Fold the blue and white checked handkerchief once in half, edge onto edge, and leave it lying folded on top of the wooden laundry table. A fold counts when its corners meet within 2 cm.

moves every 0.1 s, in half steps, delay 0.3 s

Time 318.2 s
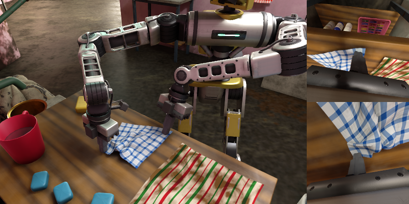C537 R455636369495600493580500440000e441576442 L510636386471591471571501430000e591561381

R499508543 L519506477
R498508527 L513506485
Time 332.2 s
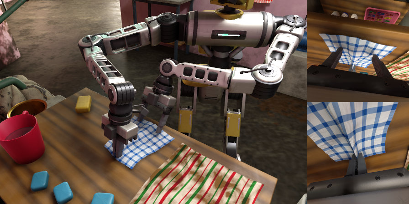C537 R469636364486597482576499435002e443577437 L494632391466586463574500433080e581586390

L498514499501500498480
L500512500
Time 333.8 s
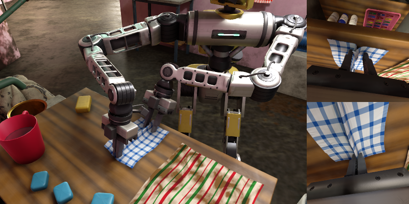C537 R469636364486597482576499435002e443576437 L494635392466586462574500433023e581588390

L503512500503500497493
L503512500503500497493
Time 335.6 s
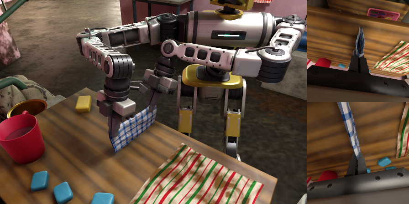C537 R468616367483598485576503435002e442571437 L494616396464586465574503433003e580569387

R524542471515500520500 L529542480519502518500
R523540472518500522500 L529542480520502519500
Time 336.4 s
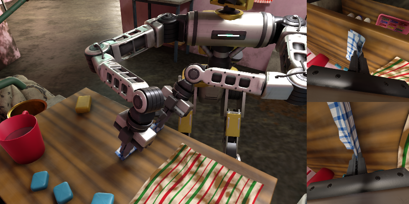C537 R477629359461592505572534439002e454576416 L503628388445581482570534437003e601582379

R511512483e533494473 L518516491509500508500
Re510494490
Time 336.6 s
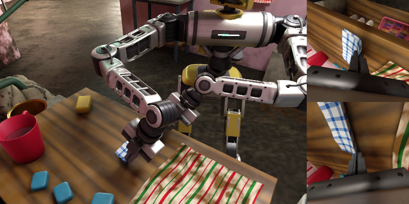C537 R481632355454588512569543442002e461575408 L507631385439578487567543440003e609587379

hold
hold
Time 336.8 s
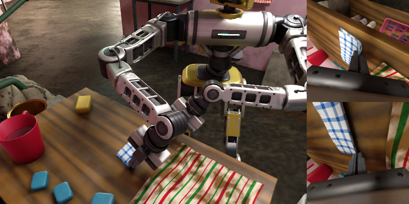C537 R483634353450585515566549443002e468574403 L509633383435575491565549442003e616591379

R497500497500500503500
R497500497500498503521 L505504504503502500521
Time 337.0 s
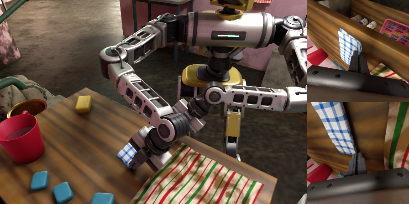C537 R483634353450585515566549443002e469573402 L509634383434575491565550442003e617592379

R499496494 L509500502
R505494491500500503500e512490492 L512496495501502498500
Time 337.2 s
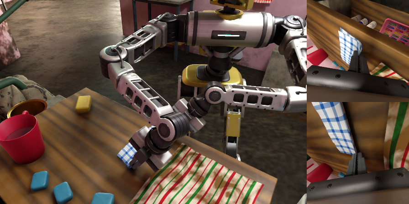C537 R483634353449585515566549443002e469573402 L509633383434575491565550442003e617592379

R513494487e520484485 L517494486
R518490484e523486485 L520490482
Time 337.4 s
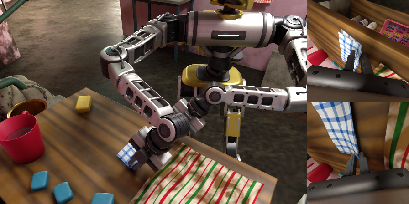C537 R483634353449584515566550444023e470573402 L510633383434575492564550442024e618592379

R521486481e524486483 L521486481
R521476481497500495516e512480492 L520478482497500497516
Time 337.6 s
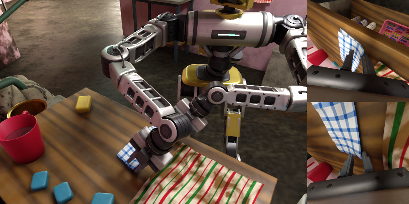C537 R484633351448584515565551444023e472571400 L512633382435575493564550442024e619590378

R517464486490500490500e491474505 L516466487490500490500
R501454496486500483532e465474520 L515454489484500484529
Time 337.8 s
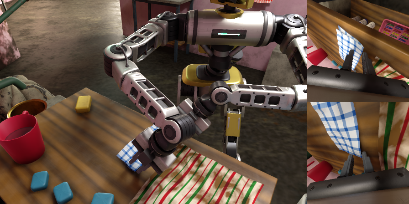C537 R486632350448584515565551444023e473571399 L513631380435575493564550442024e621589378

R481456510484500482500e441478540 L521456494484500482500e492470494
R462460521482500480523 L528462494482500480523e495454491
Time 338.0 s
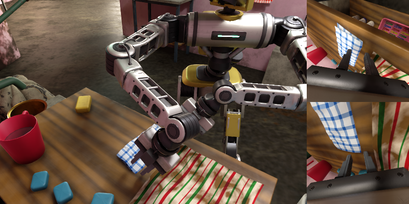C537 R488629348450585514567548443040e475569398 L516629378436576491565548441040e623589377

R453462526482500480500 L535466495482500480500
R445464530484500482523 L540466492482500480523
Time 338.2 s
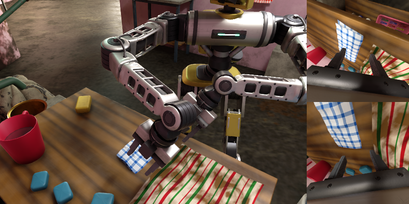C537 R487623348457590507570538440063e468564402 L518622377442580485569538438064e621582376

R441466531484500482500 L544468490484500482500
R435468535484500482500 L547470490484500482500
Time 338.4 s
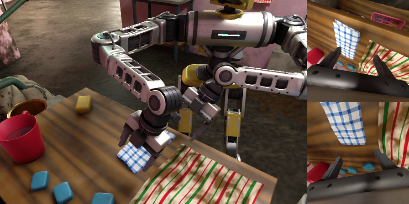C537 R483619350463593502572531438086e464564406 L521619377447583481570530436087e621579375

R431470537484500482500 L550470492482500480500
R438474532486500483500 L545474493484500482500
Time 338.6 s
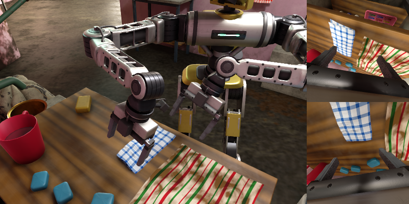C537 R477615354469595496574522436110e456562414 L525616376453585476572521434110e622573374

R450480526490500487500 L536480494489500485500
R470488517494500492500 L522490495494500492500
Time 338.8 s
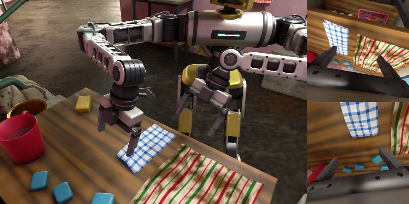C537 R469612358476597490575512435110e449562423 L531612375459586470573512433110e623568374

R486494507 L510496498
hold
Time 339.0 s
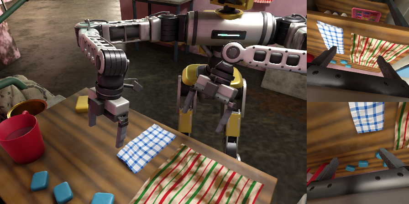C537 R463609361482597485576504435110e444562433 L535610374464587465574503433110e624564374

hold
hold
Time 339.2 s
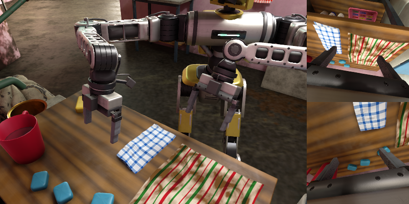C537 R460608363484597483576501435110e442563438 L537609374466587464574501433110e625562374

hold
hold
hold
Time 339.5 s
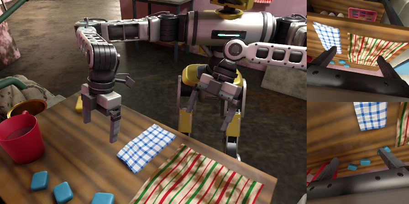C537 R460608363484597483576501435110e442563438 L538609374466587464574501433110e626562374

L500498500
hold
L500500500
hold
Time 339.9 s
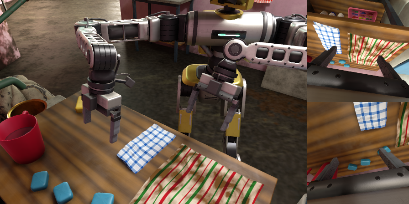C537 R460608362484597483576501435110e442562438 L537609374466587464574501433110e626562374

hold
hold
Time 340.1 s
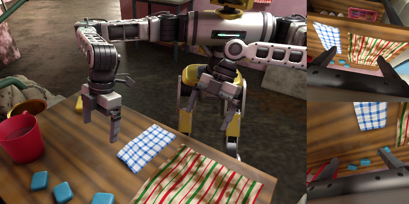C537 R460608362484597483576501435110e442562438 L537608374466587464574501433110e626562374

hold
hold
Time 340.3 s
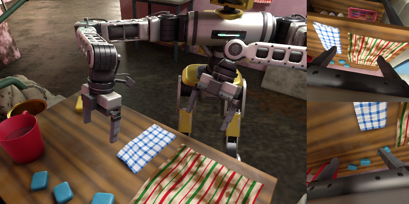C537 R460608362484597483576501435110e442562438 L537609374466587464574501433110e626562374

hold
hold
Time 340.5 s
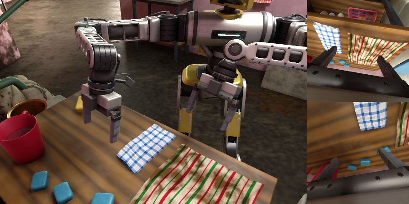C537 R460608362484597483576501435110e442562438 L537609374466587464574501433110e626562374

hold
hold
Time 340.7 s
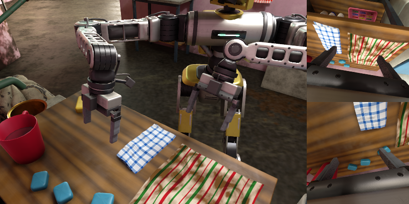C537 R460608362484597483576501435110e442562438 L537609374466587464574501433110e626562374

done
